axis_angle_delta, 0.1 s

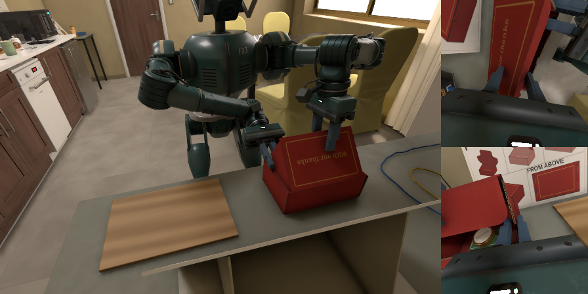R 500 49 871, 96 3 -28, 3 -100 -1, 14. L 511 166 928, 9 1 -100, -99 -7 -10, 47. Base. Camera 929 -158 1241, -82 12 -56, 18 98 -4

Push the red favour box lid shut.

right position: -1.9 -0.2 0.6; rotation: 0.00 0.99 0.12 2.4
left position: 0.0 0.0 -0.1; rotation: -0.35 0.94 0.01 0.3; gripper: 4.5
base: 0.0 0.0 0.0
